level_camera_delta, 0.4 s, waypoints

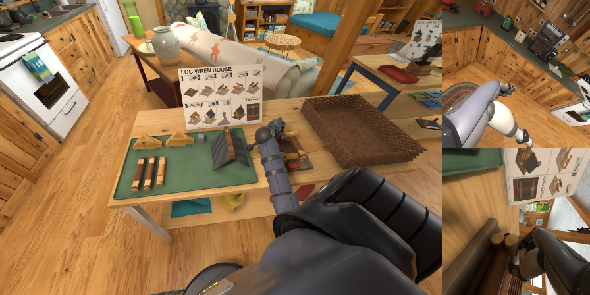R 289 559 560, 78 60 14, -12 -8 99, 14, tips 15 26 124, 15 66 126, 6 45 62, -10 43 56, -22 42 50. L -579 115 17, -46 45 76, 74 -28 61, 96, tips 15 12 123, 21 -106 124, 4 -106 125, -13 -107 122, -28 -104 102. Base. Head -36 48. Camera 622, -1 76 65, 100 1 0

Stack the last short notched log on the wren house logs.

R487471496500496499504t500497500i500503500m500499506r500498504l500498503 L500500500500500500500 B500500500
